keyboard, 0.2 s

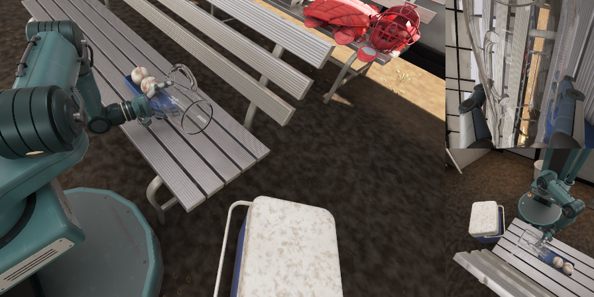R -119 510 558, 90 -5 43, 12 98 -15, 96, tips 0 -51 124, 10 61 123, -10 58 123. Camera 982, 7 81 59, 100 -8 0

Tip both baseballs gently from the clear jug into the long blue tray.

> d6 r9 s8 i4 e1 j3 x15
